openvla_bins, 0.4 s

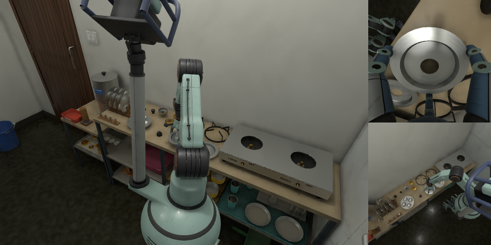R -25 96 1371, -1 82 58, 27 -56 79, 142, tips 0 -82 145, 72 40 146, -72 40 145. Base. Camera 917, 1 -81 -58

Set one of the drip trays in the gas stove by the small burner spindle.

130 122 123 128 128 128 240 128 128 128 128 128 128 128 128 128 128 128 128
